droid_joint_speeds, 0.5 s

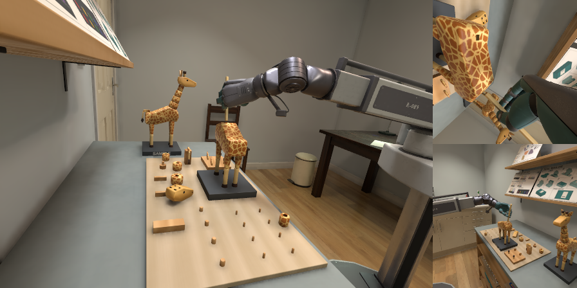R joints -15 97 78 -54 -55 -23, 740 20 272, 30 -87 -38, 91 39 -17, 5, tips 15 36 122, 21 57 121, 4 55 123, -12 51 119, -28 52 107. Torso joints 609. Camera 732 745 354, 4 -96 -28, -99 -7 10

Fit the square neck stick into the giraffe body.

[-0.04, -0.02, 0.036, -0.05, -0.20, 0.10, 1.00, 0.000, 0.000, 0.000, 0.000, 0.000, 0.000, 0.000, 0.000, 0.000, 0.000, 0.000, 0.001, 0.000, 0.000, 0.000, 0.000]
